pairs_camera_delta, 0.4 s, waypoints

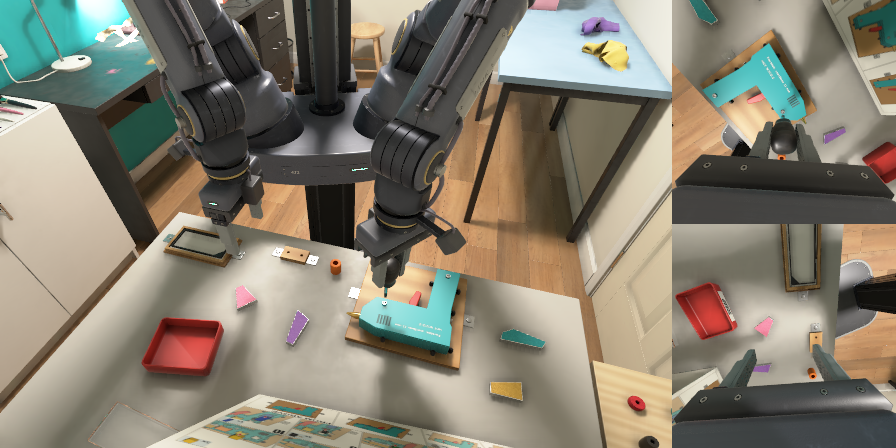R -158 9 666, 3 71 70, 30 -67 68, 80. L 84 78 612, 0 72 70, -82 39 -41, 31. Base. Camera 616, -2 -72 -70

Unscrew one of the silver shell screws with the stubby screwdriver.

R: position x=+0 y=+0 z=+0 rotation rx=-0.1 ry=+0.0 rz=+0.0 | L: position x=-1 y=-1 z=-1 rotation rx=+1.0 ry=+27.3 rz=+26.6 grip=-31 | base forward=+0 left=+0 turn_left=+0.0
